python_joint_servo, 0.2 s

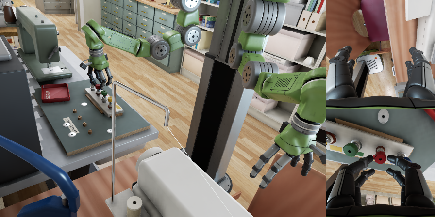R joints 13 -16 71 56 100 165 164, 449 -297 101, -14 -4 -99, 27 -96 0, 30, tips 18 -23 147, 18 23 147, -18 22 147, -18 -22 146. L joints 53 -17 94 39 114 155 -134, 332 526 181, 0 0 -100, 96 -28 0, 126, tips 18 74 147, 18 -74 147, -18 -74 147, -18 74 147. Torso joints 675. Base. Camera 904 659 625, -58 -63 -52, -78 61 12
right.servo_j([0.222, -0.272, 1.240, 0.974, 1.754, 2.881, 2.870])
right.gripper.move(0.030)
right.move_thumb(0.018, -0.023, 0.147)
right.move_index(0.018, 0.023, 0.147)
right.move_middle(-0.018, 0.022, 0.147)
right.move_ring(-0.018, -0.022, 0.146)
left.servo_j([0.919, -0.303, 1.633, 0.684, 1.997, 2.698, -2.344])
left.gripper.move(0.126)
left.move_thumb(0.018, 0.074, 0.147)
left.move_index(0.018, -0.074, 0.147)
left.move_middle(-0.018, -0.074, 0.147)
left.move_ring(-0.018, 0.074, 0.147)
torso.move(0.675)
base.move(0.000, 0.000, 0.000)

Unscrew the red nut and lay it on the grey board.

right.servo_j([0.219, -0.271, 1.232, 0.988, 1.763, 2.865, 2.850])
right.gripper.move(0.009)
right.move_thumb(0.018, -0.017, 0.147)
right.move_index(0.018, 0.018, 0.147)
right.move_middle(-0.018, 0.017, 0.147)
right.move_ring(-0.018, -0.018, 0.147)
